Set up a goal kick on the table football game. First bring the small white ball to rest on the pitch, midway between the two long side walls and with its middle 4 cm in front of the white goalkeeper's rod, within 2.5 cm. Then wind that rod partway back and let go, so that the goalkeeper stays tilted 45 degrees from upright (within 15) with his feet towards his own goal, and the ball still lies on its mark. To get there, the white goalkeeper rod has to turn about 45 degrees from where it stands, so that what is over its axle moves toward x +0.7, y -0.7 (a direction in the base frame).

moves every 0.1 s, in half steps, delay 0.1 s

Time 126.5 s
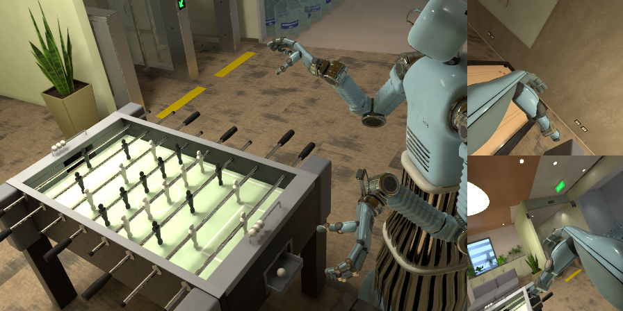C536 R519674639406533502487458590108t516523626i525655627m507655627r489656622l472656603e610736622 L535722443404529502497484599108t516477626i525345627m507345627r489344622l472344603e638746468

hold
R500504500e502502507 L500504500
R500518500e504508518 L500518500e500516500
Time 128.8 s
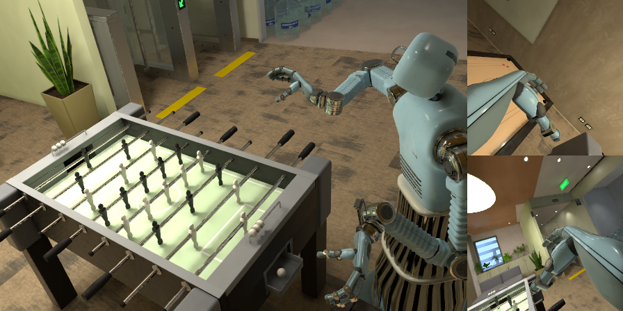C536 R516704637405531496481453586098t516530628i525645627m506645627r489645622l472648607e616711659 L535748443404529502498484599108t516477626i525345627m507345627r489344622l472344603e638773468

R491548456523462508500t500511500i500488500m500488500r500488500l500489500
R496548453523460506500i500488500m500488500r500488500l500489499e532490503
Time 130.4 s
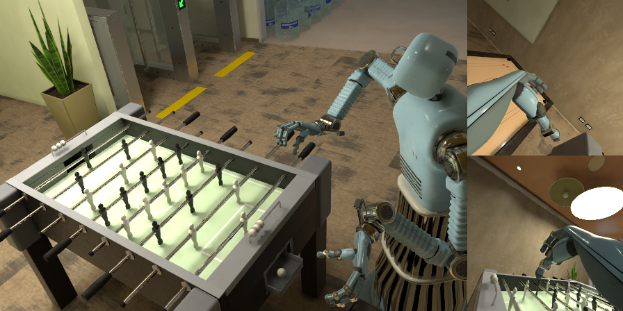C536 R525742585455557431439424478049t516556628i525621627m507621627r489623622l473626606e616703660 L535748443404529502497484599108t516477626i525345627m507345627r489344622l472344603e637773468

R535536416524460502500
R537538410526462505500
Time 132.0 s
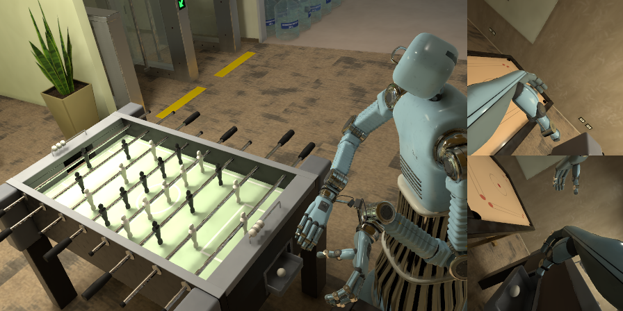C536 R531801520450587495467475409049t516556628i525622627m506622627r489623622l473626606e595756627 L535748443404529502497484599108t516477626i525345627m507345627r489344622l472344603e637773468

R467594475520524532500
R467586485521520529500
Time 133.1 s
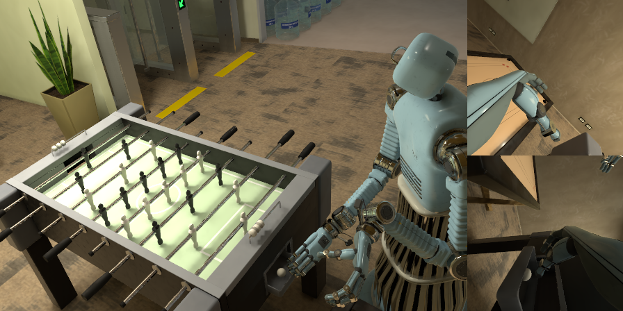C536 R520824516431569520457483411049t516556628i525622627m506622627r489623622l473626606e619775590 L535748443404529502498484599108t516477626i525345627m507345627r489344622l472344603e637773468

R477520508
R464530511501502498500
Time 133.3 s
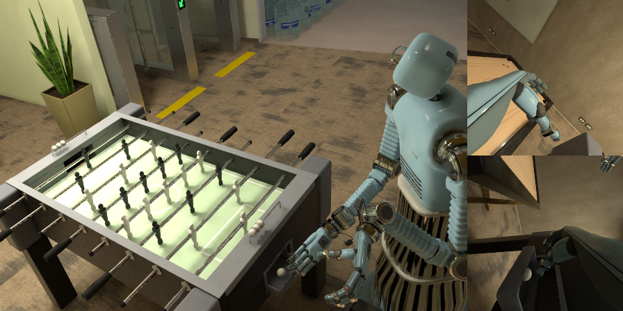C536 R520825516431569521456483412049t516556628i525622627m506622627r489623622l473626606e618775590 L535748443404529502498484599108t516477626i525345627m507345627r489344622l472344603e637773468

R459536514499502498500
R459536514499502498500
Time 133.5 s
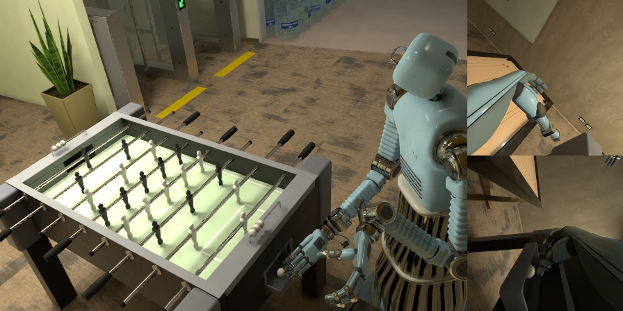C536 R516828518432570522456484412049t516556628i525622627m506622627r489623622l473626606e615775588 L535748443404529502498484599108t516477626i525345627m507345627r489344622l472344603e637773468

R466534511
R473528507
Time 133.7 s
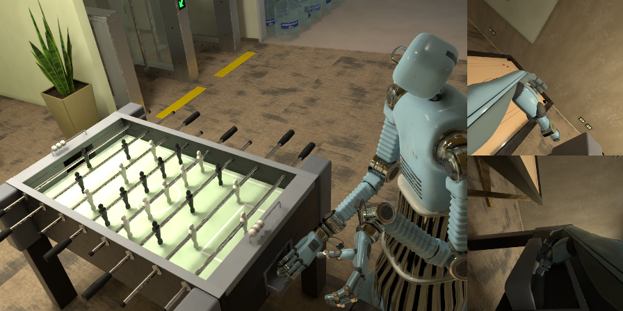C536 R511832519432571522455484412049t516556628i525622627m506622627r489623622l473626606e612775584 L535748443404529502497484599108t516477626i525345627m507345627r489344622l472344603e637773468

R479522507
R484516506
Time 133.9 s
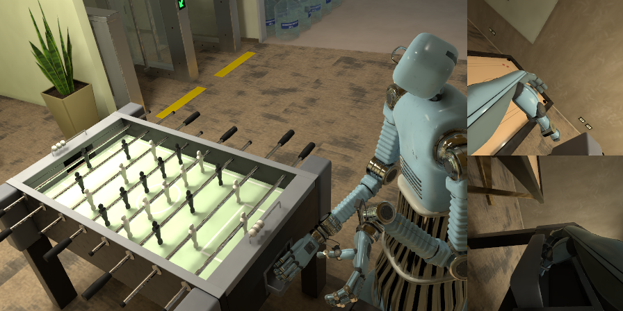C536 R508836520432571522455483412049t516556628i525622627m506622627r489623622l473626606e609774580 L535748443404529502497484599108t516477626i525345627m507345627r489344622l472344603e637773468

R488512505
hold
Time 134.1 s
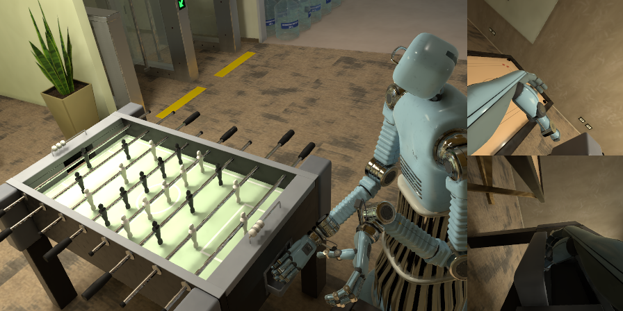C536 R506837521433571522455484412049t516556628i525622627m506622627r489623622l473626606e608774579 L535748443404529502498484599108t516477626i525345627m507345627r489344622l472344603e637773468

hold
hold
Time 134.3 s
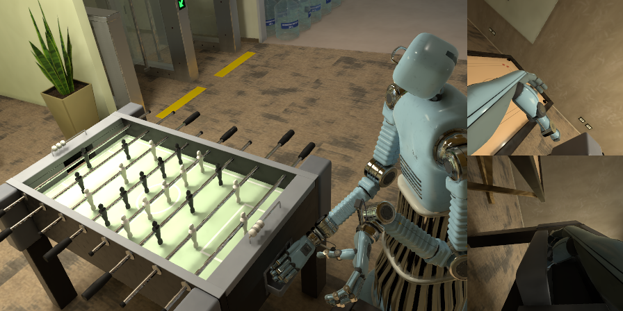C536 R506838521432571522455484412049t516556628i525622627m506622627r489623622l473626606e608774578 L535748443404529502498484599108t516477626i525345627m507345627r489344622l472344603e637773468

Rt500505499i500494500m500494500r500494500l500494500
Rt500511499i500488500m500488500r500488500l500488500
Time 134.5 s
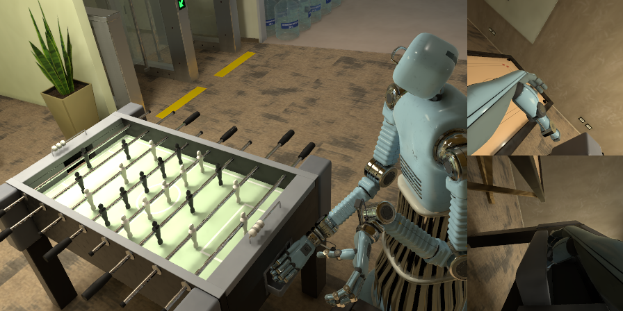C536 R506838521433571522455484412049t516556628i525622627m506622627r489623622l473626606e608774578 L535748443404529502498484599108t516477626i525345627m507345627r489344622l472344603e637773468

Rt500511499i500488500m500488500r500488500l500488500
Rt500502500i500499500m500499500r500494500l500495500
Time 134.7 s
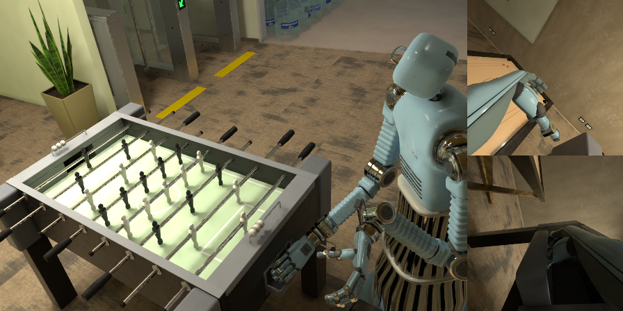C536 R506838521433571522455484412034t516563627i525614627m506614627r489615622l472617606e608774578 L535748443404529502498484599108t516477626i525345627m507345627r489344622l472344603e637773468

Rt500506499i500497499m500500499r500497500l500498500
Rt501513498i499492498m500499499l500499500
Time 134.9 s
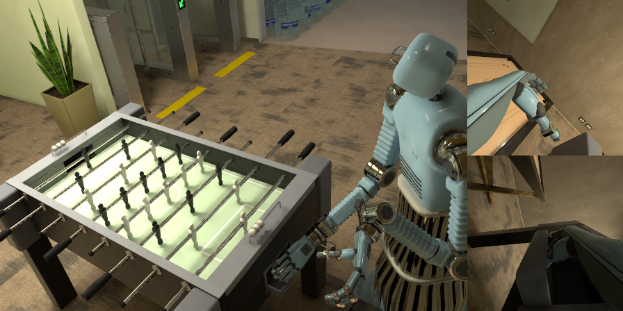C536 R506838521433571522455484412032t516564627i525614628m506612627r489611622l472614606e608774578 L535748443404529502498484599108t516477626i525345627m507345627r489344622l472344603e637773468

Rt501517497i499489498m500495499
R500500500t501513498m500497499
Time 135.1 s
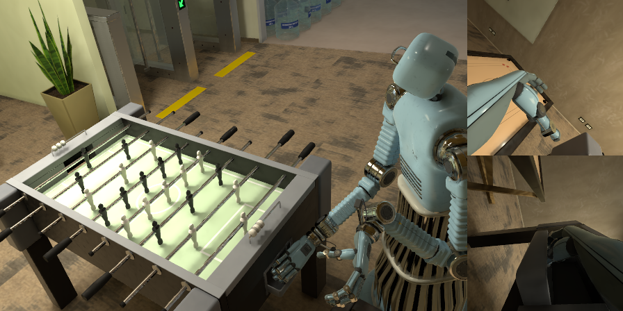C536 R506838521433571522455484412028t516569626i525614627m506611626r489610622l472613606e608774578 L535748443404529502498484599108t516477626i525345627m507345627r489344622l472344603e637773468

Rt502512497i499487498m500494499r500496500l500495500
Rt502509498i499488498
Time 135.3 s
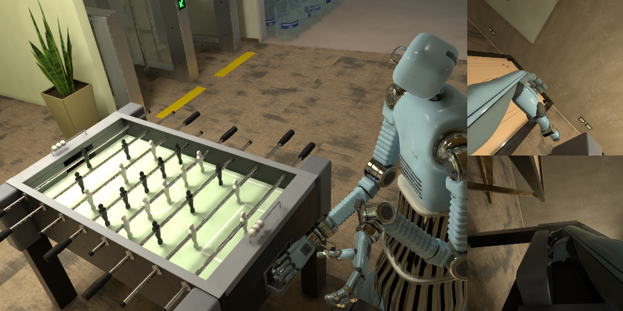C536 R506838521433571522455484412026t515570626i525614627m506611626r489609622l472612606e608774578 L535748443404529502498484599108t516477626i525345627m507345627r489344622l472344603e637773468

Rt502508499i499489499m500496500
R502498501t501507499i499490499l500499500
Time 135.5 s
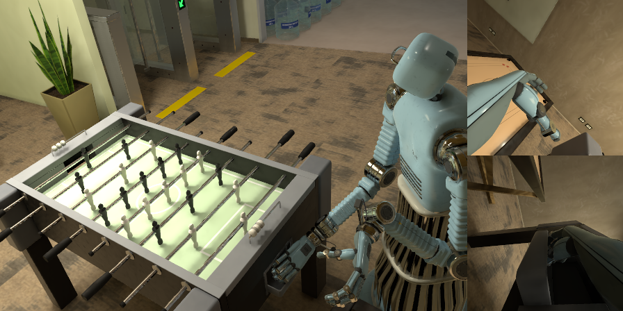C536 R506838521433571522455484412026t516570626i526614627m506610626r489606622l473609606e608774578 L535748443404529502498484599108t516477626i525345627m507345627r489344622l472344603e637773468

R511486499501500502500
R520470495505500505500t501506499i498491499l500501500
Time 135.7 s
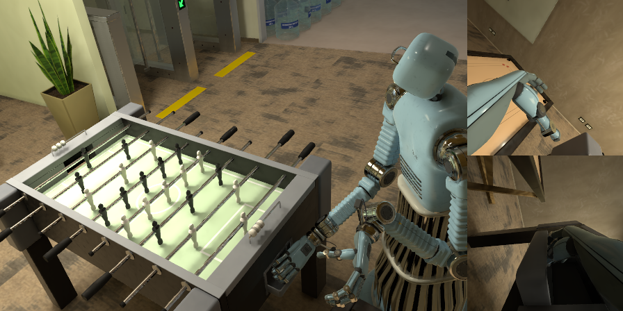C536 R506838521432570522455484412027t516569626i526614628m506610627r489606622l473608606e608774578 L535748443404529502498484599108t516477626i525345627m507345627r489344622l472344603e637773468

R533452492505500505500t501505499m500498500l500500501
R542436489501500504500i499492499m500499500
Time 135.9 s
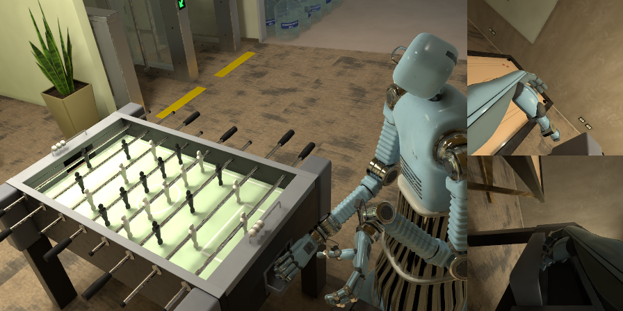C536 R509834520431568523455485412027t516568626i525614628m506610627r489606622l473609606e611774580 L535748443404529502498484599108t516477626i525345627m507345627r489344622l472344603e637773468

R550422483494496498500i499493499l500499500
R549412478488492492500i499491498
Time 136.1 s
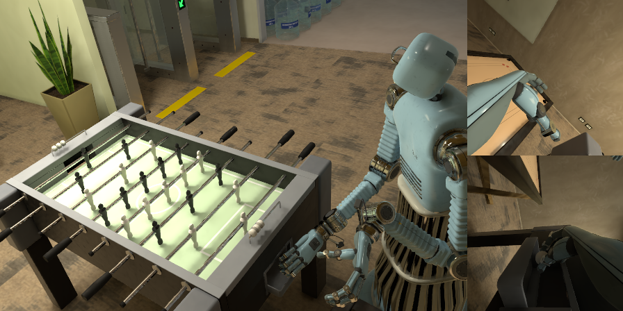C536 R514826519430568523455484412027t516568626i525613628m506610627r489606622l473608607e614775586 L535748443404529502498484599108t516477626i525345627m507345627r489344622l472344603e637773468

R535404478483490487500t501507499m500498499
R516398478483490485500i499490498
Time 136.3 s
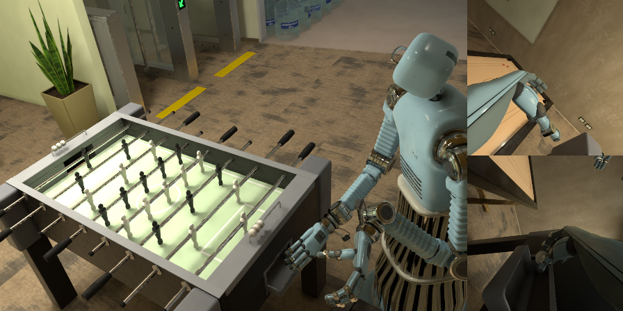C536 R519816516432572517457481412027t516568626i525613628m506610627r489606622l473608606e613774596 L535748443404529502498484599108t516477626i525345627m507345627r489344622l472344603e637773468

R499394479485492486500
R490392485485492486500
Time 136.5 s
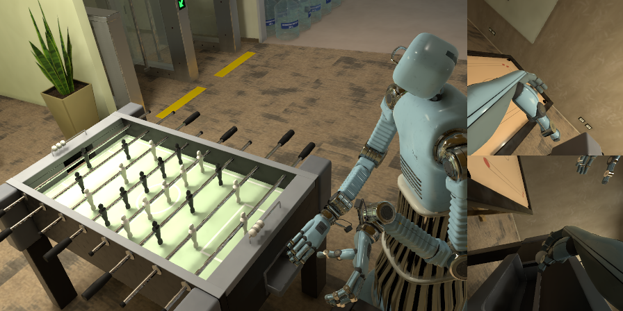C536 R521805513436576511459478411027t516568626i525613628m506610627r489606622l473608606e607771604 L535748443404529502498484599108t516477626i525345627m507345627r489344622l472344603e638773468

R482390489485492486500
R477390492488494484500i499491498
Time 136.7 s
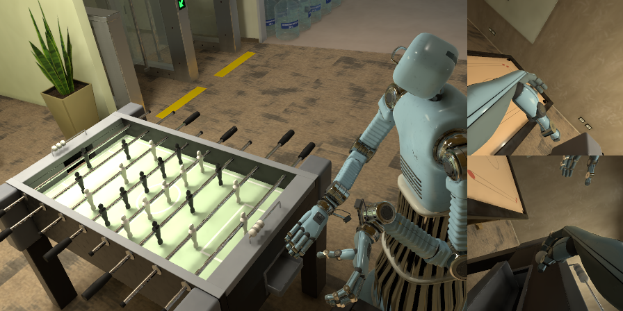C536 R520794512440580505461476411027t516568626i525613628m506610627r489606622l473608606e599767608 L535748443404529502498484599108t516477626i525345627m507345627r489344622l472344603e638773468

R471390498490494485500
R465394507492494485500
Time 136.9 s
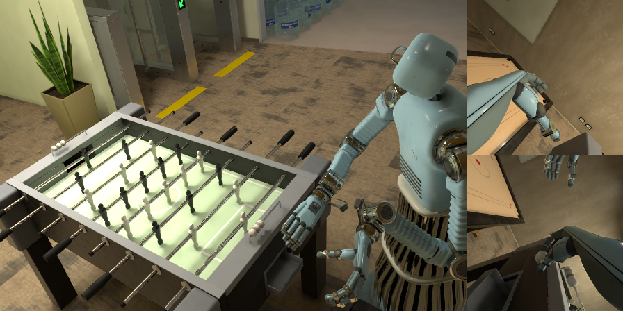C536 R517782511445584500461474412027t516568626i525613628m506610627r489606622l473608606e590762612 L535748443404529502498484599108t516477626i525345627m507345627r489344622l472344603e638773468

R456400517493498486500
R445406527496500484500e422416529
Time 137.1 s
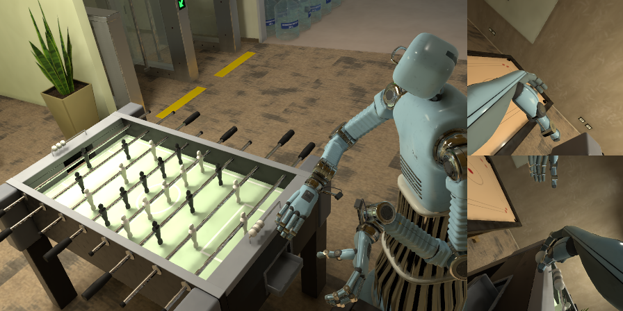C536 R513771512450586497461474412027t516568626i525613628m506610627r489606622l473608606e580755615 L535748443404529502498484599108t516477626i525345627m507345627r489344622l472344603e638773468

R436420537496502482500e431410533
R428432545496504482500e446414531
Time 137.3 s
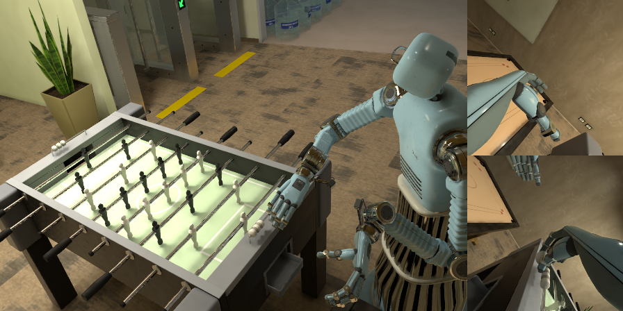C536 R507762515455589496460476412027t516568626i525613628m506610627r489606622l473608606e572747618 L535748443404529502498484599108t516477626i525345627m507345627r489344622l472344603e637773468

R421454555498506483500
R417476562500508484500
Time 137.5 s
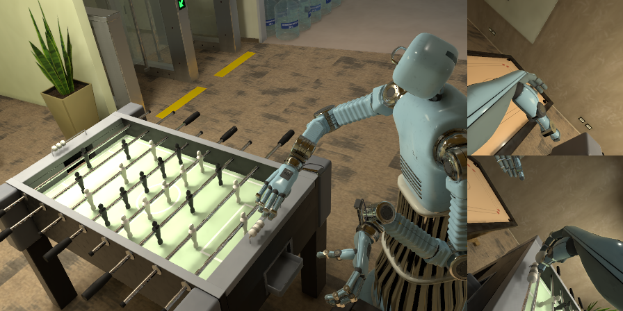C536 R500755520461592496456477413027t516568626i525613628m506610627r489606622l473608606e566737621 L535748443404529502498484599108t516477626i525345627m507345627r489344622l472344603e637773468

R415498568498512483500
R419514569498512483500
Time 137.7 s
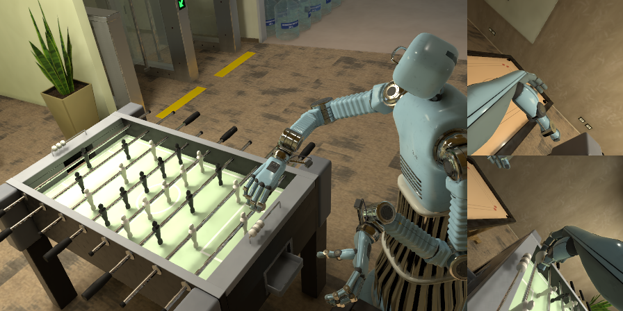C536 R491754527467594497452481414027t516568626i525613628m506610627r489606622l473608606e562729624 L535748443404529502498484599108t516477626i525345627m507345627r489344622l472344603e637773468

R423526570500512484500
R425536569500514485500
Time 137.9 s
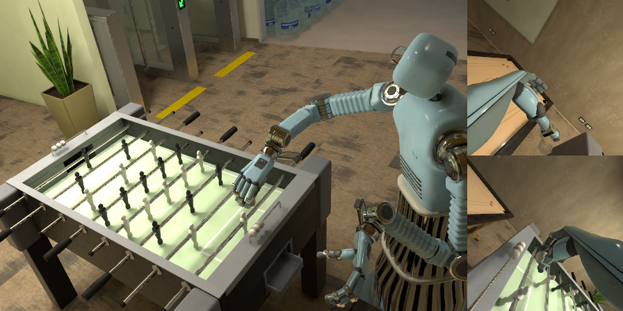C536 R482756535473596498447484417027t516568626i525613628m506610627r489606622l473608606e561725625 L535748443404529502498484599108t516477626i525345627m507345627r489344622l472344603e637773468

R431552562498514483500
R440568554499512481500
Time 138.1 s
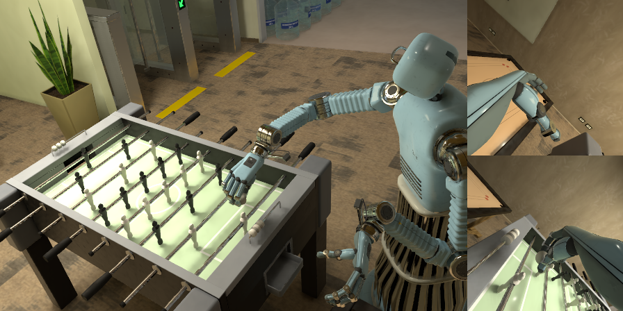C536 R474761543479598499442487420027t516568626i525613628m506610627r489606622l473608606e560723625 L535748443404529502498484599108t516477626i525345627m507345627r489344622l472344603e637773468

R457584538498508483500t502506499
R474596520497506487500
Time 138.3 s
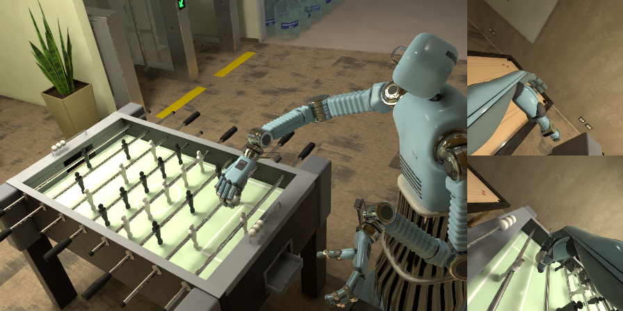C536 R468769548487599499438491422027t516568626i525613628m506610627r489606622l473608606e558724622 L535748443404529502498484599108t516477626i525345627m507345627r489344622l472344603e637773468

R488604507
R495602503t501507499i499490498
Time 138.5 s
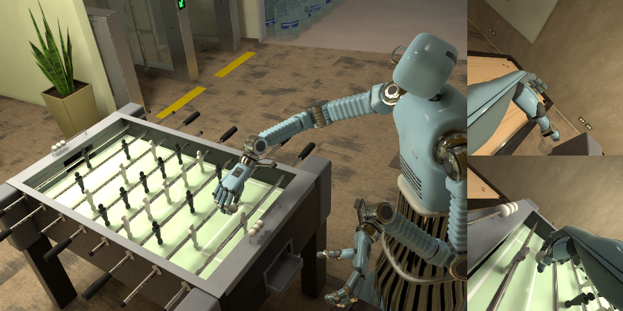C536 R466779550491600498437493423027t517568626i525613628m506609627r489606622l473608606e557728617 L535748443404529502497484599108t516477626i525345627m507345627r489344622l472344603e637773468

R499588502t501508499
R498570501
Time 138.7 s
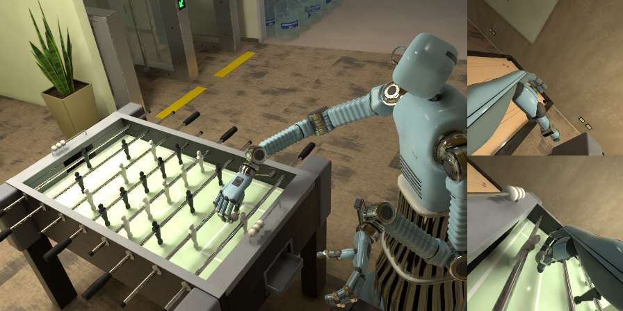C536 R466790550491600498437493423027t517568626i525613628m506609627r489606622l473608606e558733613 L535748443404529502497484599108t516477626i525345627m507345627r489344622l472344603e637773468

R498554501
R500540500
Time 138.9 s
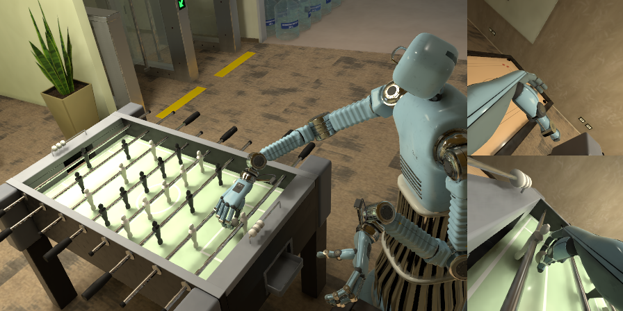C536 R466797551491600498437493423027t517568626i525613628m506609627r489606622l473608606e558737609 L535748443404529502497484599108t516477626i525345627m507345627r489344622l472344603e637773468

R500526500
R500518500t501507499i498491498
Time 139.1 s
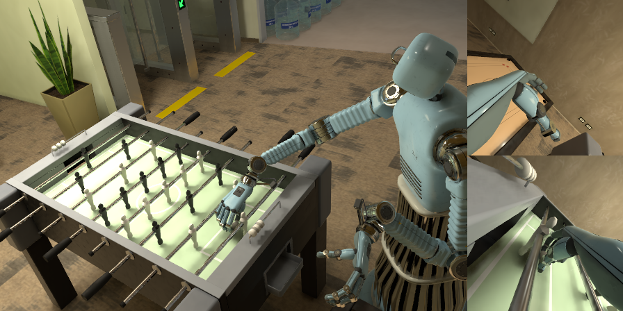C536 R466801551491600498437493423027t517568626i525613628m506609627r489606622l473608606e559739607 L535748443404529502498484599108t516477626i525345627m507345627r489344622l472344603e637773468

R500510500
R500504500
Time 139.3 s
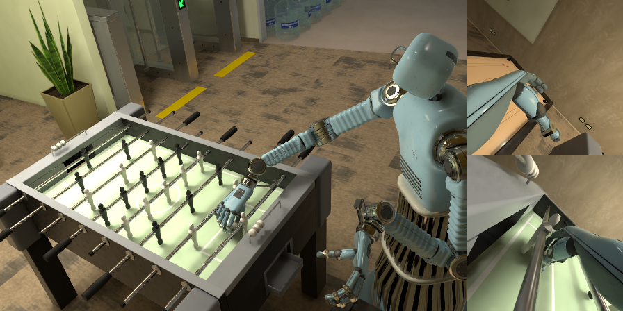C536 R465803550491600498437493423027t517568626i525613628m506609627r489606622l473608606e559740605 L535748443404529502498484599108t516477626i525345627m507345627r489344622l472344603e637773468

Rt501505500i499492499
hold
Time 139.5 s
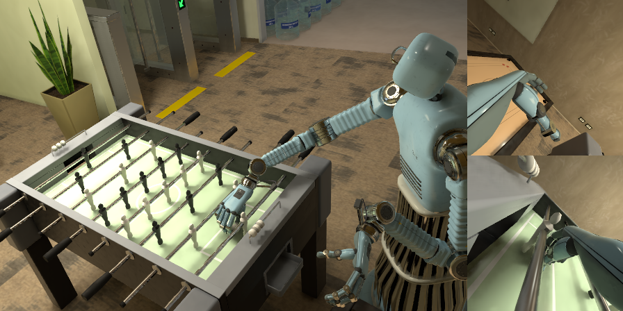C536 R465803551491600498436493423027t517568626i525613627m506609627r489606622l473608606e559740605 L535748443404529502498484599108t516477626i525345627m507345627r489344622l472344603e637773468

Rt501506499i499490498
Ri499492499
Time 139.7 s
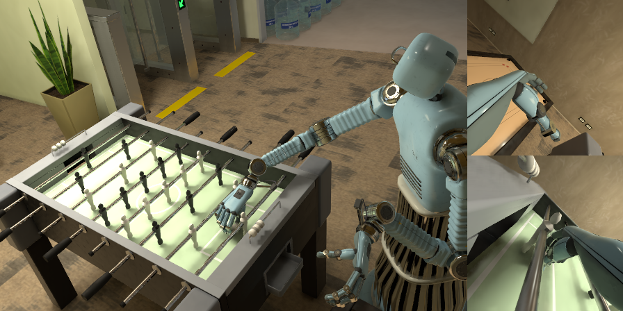C536 R465803551491600498436493423027t517568627i525613628m506609627r489606622l473608606e559740605 L535748443404529502498484599108t516477626i525345627m507345627r489344622l472344603e637773468

Rt500503500i500496500m500499500
Rt500500501i500501500m500501500
